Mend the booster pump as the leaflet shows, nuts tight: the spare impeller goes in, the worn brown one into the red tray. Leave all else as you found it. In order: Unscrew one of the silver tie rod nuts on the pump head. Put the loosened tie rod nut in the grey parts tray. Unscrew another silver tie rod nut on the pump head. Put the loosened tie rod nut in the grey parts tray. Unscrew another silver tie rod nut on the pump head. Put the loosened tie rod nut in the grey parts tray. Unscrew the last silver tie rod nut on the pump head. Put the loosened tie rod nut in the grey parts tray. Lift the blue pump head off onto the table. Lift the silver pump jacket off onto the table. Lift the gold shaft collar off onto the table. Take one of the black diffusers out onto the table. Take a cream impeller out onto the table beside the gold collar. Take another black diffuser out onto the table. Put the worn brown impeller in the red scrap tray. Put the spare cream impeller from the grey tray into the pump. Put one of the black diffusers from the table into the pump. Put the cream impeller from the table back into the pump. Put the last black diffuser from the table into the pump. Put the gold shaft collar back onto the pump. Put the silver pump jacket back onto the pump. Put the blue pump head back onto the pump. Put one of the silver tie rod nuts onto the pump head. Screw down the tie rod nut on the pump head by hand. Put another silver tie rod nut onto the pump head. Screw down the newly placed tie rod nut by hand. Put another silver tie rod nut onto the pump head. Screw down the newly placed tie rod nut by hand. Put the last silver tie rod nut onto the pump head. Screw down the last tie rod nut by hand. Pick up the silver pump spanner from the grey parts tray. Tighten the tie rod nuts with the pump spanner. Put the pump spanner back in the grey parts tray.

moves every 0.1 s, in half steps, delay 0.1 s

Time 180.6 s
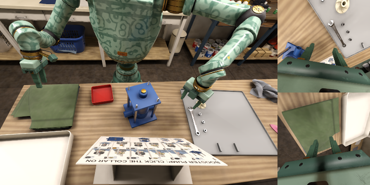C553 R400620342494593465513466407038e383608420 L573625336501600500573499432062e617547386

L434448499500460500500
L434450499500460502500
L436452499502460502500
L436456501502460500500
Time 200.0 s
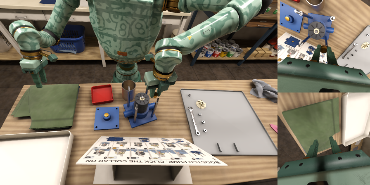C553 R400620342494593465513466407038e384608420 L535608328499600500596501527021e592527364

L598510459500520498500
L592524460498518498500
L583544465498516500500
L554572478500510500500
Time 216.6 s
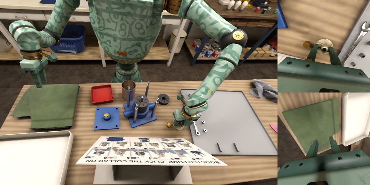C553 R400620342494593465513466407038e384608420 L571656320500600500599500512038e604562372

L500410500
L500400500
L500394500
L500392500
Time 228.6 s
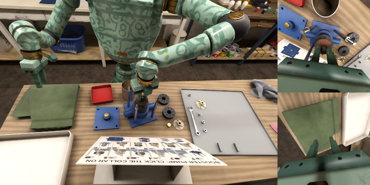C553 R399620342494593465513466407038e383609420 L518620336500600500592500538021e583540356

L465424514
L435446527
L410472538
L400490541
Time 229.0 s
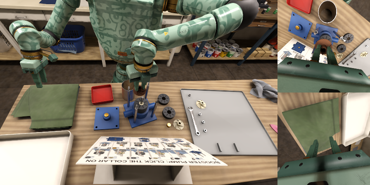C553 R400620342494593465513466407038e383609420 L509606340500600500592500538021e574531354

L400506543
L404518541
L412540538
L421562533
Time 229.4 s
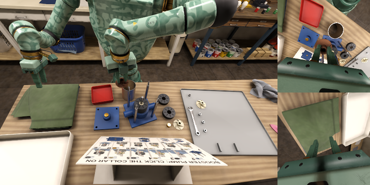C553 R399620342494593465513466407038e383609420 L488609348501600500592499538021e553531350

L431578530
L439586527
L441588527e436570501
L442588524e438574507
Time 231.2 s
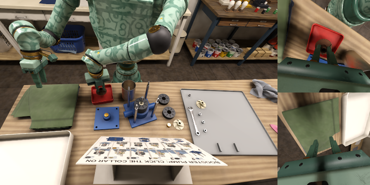C553 R399620342494593465513466407038e384608420 L460648360500600500592500538021e524560354

L500540502
L502536500
L502528500498500500517
L500516500
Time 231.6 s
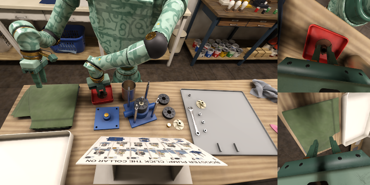C553 R399620342494593465513466407038e384608420 L461657360500600500592500538038e523566355

hold
L500500502
hold
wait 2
L508464499500502500500
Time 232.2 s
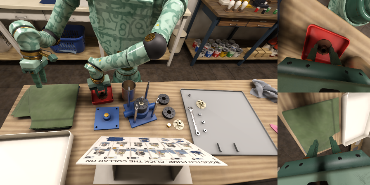C553 R399620342494593465513466407038e384608420 L461657361500600500592500538038e523566355

L518428500
L536410498500504500500
L552410498
L564410497502506500500
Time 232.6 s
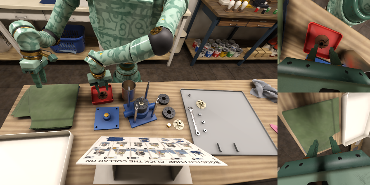C553 R399620342494593465513466407038e384608420 L466643360500600499593501536038e531553351

L570414498502506500500
L574416498502508498500
L578420497500508498500
L582424497500508498500
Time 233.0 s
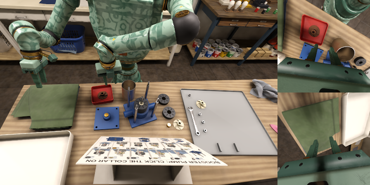C553 R399620342494593465513466407038e384608420 L480625360499600500595501531038e548539349

L586430497502508498500
L592442496502508498500
L600454497502508498500
L606472496502510498500
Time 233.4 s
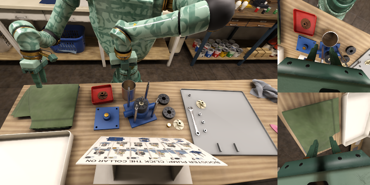C553 R399620342494593465513466407038e384608420 L498612359499600499597501526038e569530353

L610488498502510498500e613508540
L612496498500510498500
L612500498500510498500
L612504496500510498500
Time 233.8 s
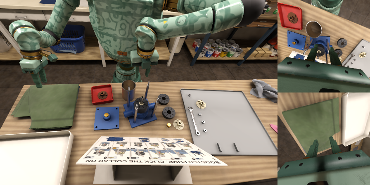C553 R400620342494593465513466407038e384608420 L521609358499600499598501519038e593532363

L610508496502510498500
L608520498502510498500
L606532498500510498500
L604540499500510498500
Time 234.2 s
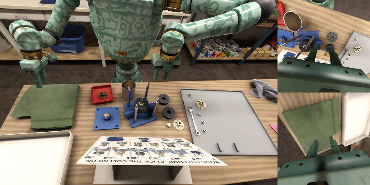C553 R400620342494593465513466407038e384608420 L544612357499600500599501511038e613539380

L602544497500510498500
L602548497500510498500
L602550497500508498500
L600550497500508498500
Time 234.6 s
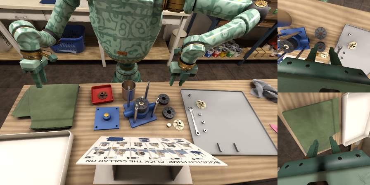C553 R400620342494593465513466407038e384608420 L565621356500600500600501504038e623548398

L600550499500510500500
L600548499500510500500
L600548497500508498500
L598548497500508498500
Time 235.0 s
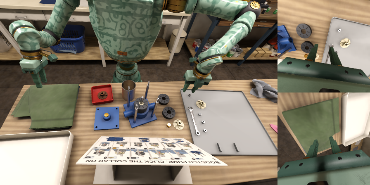C553 R400620342494593465513466407038e384608420 L586632355499600500600501497038e626551410

L598548497500510498500
L592544498500508498500
L584538497498508500500
L562528497498506500500
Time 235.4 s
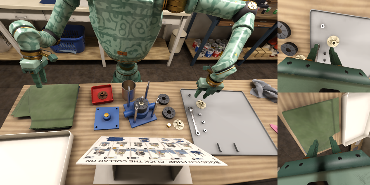C553 R400620342494593465513466407038e384608420 L605642354500600500600500491038e627552414

L540518500500504498500
L520508500
hold
hold
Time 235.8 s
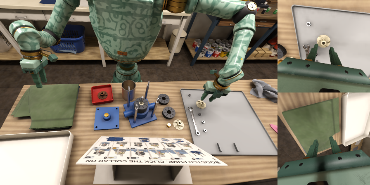C553 R400620342494593465513466407038e384608420 L613645354500600500599500488038e627552414

hold
hold
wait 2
L496528502
L496552504
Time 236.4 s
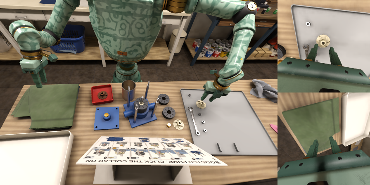C553 R400620342494593465513466407038e384608420 L613647354500600500599500489038e627552412

L498556502
L500542502
L498522502
hold
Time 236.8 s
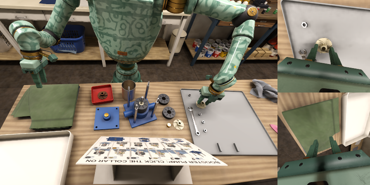C553 R400620342494593465513466407038e384608420 L613657354500600500599500489038e625554407

hold
L500500500498500500462
L500500500
hold
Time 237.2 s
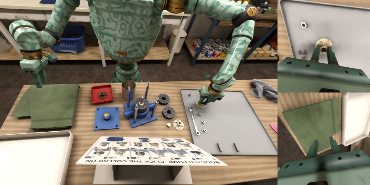C553 R399620342494593465513466407038e384608420 L612657354500600499599500489020e626554407

hold
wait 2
L483468496500498500500
L463436492500494500500
L438426489502490500500
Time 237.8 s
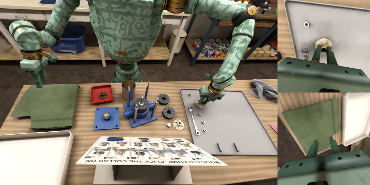C553 R400620342494593465513466407038e384608420 L608648353500600499600500491020e626553410

L418434485502488500500
L407438482500486500500
L405438480500486502500
L407436482500486502500
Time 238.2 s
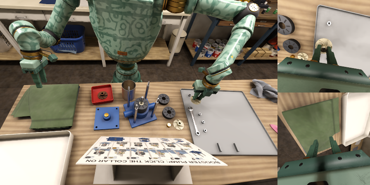C553 R400620342494593465513466407038e384608420 L591637350500600499600500500020e626551406

L407438482502486500500
L405438482502486500500
L405440482500486500500
L407438482500486502500
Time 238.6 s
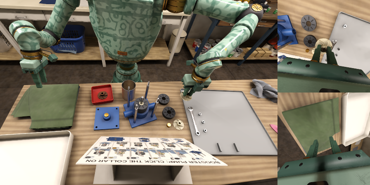C553 R400620342494593465513466407038e384608420 L571624346500600500599500511020e621549395

L409438482500486502500
L407440482500486500500
L405442480500486500500
L401452481500486500500
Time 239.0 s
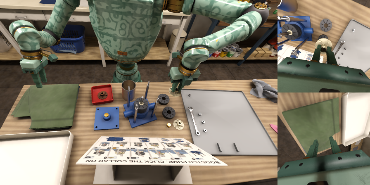C553 R400620342494593465513466407038e384608420 L552611342501600500598500521020e612543380

L397464481500484502500
L393480480500484502500
L393494478500484500500
L399514481498486500500
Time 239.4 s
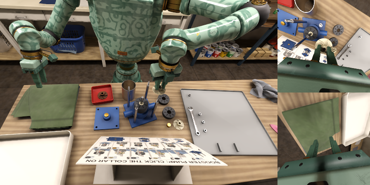C553 R400620342494593465513466407038e384608420 L530606338501600500595499532020e595538364

L414532483498488502500
L449544492498492502500
L481544496
L500530500
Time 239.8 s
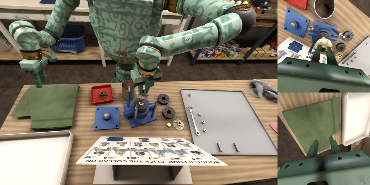C553 R399620342494593465513466407038e384608420 L517614336501600500593499538020e584541357

hold
hold
L500500500
hold
hold
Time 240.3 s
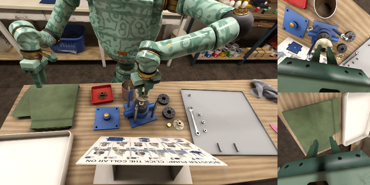C553 R399620342494593465513466407038e384608420 L517616336500600500593500538020e584542357

hold
L500512500
L502528500502498500500
L502542500
L500548502
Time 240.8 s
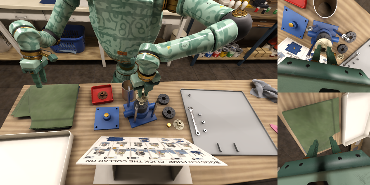C553 R399620342494593465513466407038e384608420 L518620336500600501592499538020e584545356

L500550502
L500548502
L500540502
L500528502
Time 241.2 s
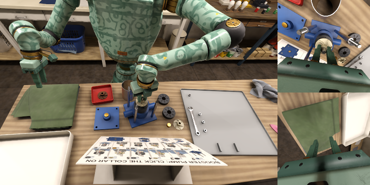C553 R400620342494593465513466407038e384608420 L518630336501600500592499539020e582551355

L500514502
hold
hold
hold
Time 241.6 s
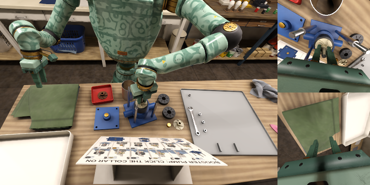C553 R399620342494593465513466407038e384608420 L518632336500600500592500538020e582552356

L500506502500500500518
hold
hold
L500502500
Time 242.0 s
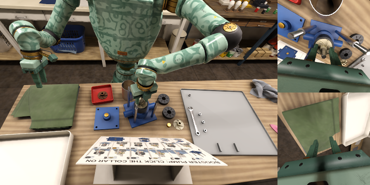C553 R400620342494593465513466407038e384608420 L518632336500600500592500538038e582552356

L500484500
L500450500
L502418500
L504400500500502500500
L526408501500506500540
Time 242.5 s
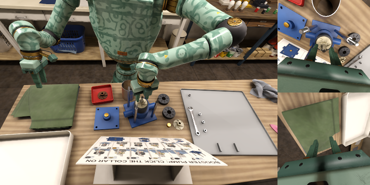C553 R399620342494593465513466407038e384608420 L518621336500600500592500538038e585543357

L563436501502512500540
L595466502502516500540
L607486504502520500514
L609500506500520500500
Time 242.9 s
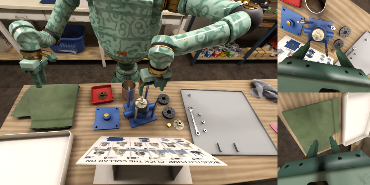C553 R400620342494593465513466407038e384608420 L532609336499600500595501530093e599540366

L609510504500520498500
L597532503500518498500
L577562504502514498500
L555588502502510498500
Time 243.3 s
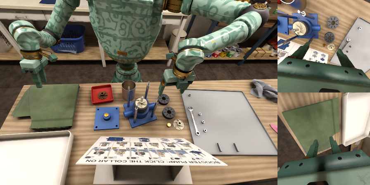C553 R400620342494593465513466407038e384608420 L553614336499600500599501516093e611546378

L532600500500506500500
L516604502
L508604503
L502594502
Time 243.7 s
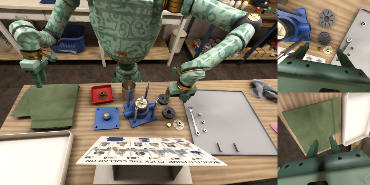C553 R400620342494593465513466407038e384608420 L559635336500600501599500512093e611555378

L500572502
L500546500
L500520500
hold
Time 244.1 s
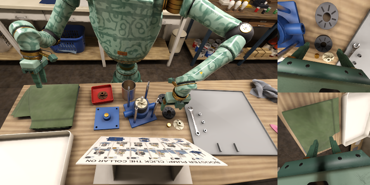C553 R400620342494593465513466407038e384608420 L559648336500600501599500513093e609560377

hold
hold
L500498500500502500500
hold
hold
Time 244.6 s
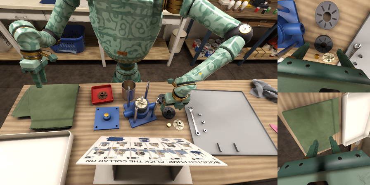C553 R400620342494593465513466407038e384608420 L559648336500600500599500512093e609560377

hold
L500526500
L500550500
L500554500
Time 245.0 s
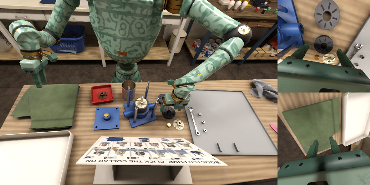C553 R399620342494593465513466407038e384608420 L559654336500600501599500512093e608562376

L500540500
L500522500498500498500
hold
hold
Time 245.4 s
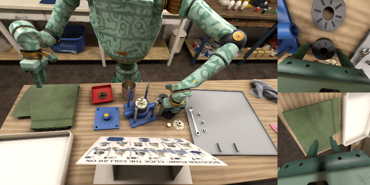C553 R400620342494593465513466407038e384608420 L559659336500600500599500512093e606565375

L500500502500500500460
L500500502500500500460
L500500500500500500460
L500498500500500500490
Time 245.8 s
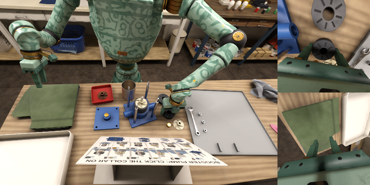C553 R399620342494593465513466407038e384608420 L559659336500600500599500512071e606565375

L500498500500500500490
L500498500500500500490
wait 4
L500464502e510478503
L500428502e519460508
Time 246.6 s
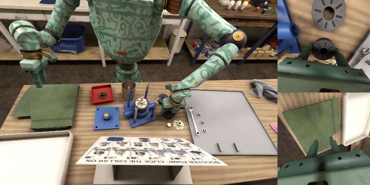C553 R400620342494593465513466407038e384608420 L559657336500600500599500512071e607564375

L500402500
L498392500
L494388501502498500500
L488388501502496500500
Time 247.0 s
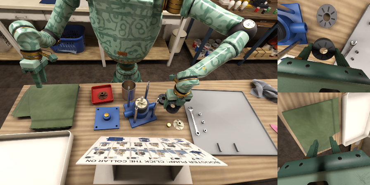C553 R400620342494593465513466407038e384608420 L559635336500600499599500512071e611554378

L476390501502496500500
L464394500502494500500
L441408498502490500500
L421426499500486500500
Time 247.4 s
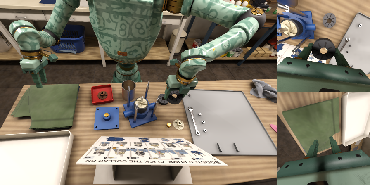C553 R400620342494593465513466407038e384608420 L551614336500600500599500517071e610545376

L403456499500482500500e441460442
L393480500500480500500
L389496498500478500500
L393510500500480502500
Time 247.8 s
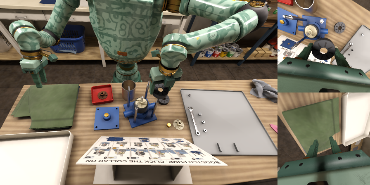C553 R399620342494593465513466407038e384608420 L530608336501600500595499531071e595539363

L420540501500486502500
L450568501498492502500
L478568500498496502500
L494552501
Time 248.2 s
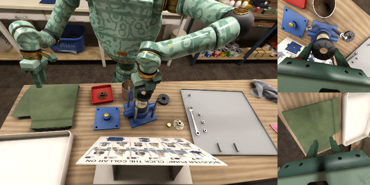C553 R399620342494593465513466407038e384608420 L517619336500600500592499538071e584544356

L502528502
L502510502
hold
hold
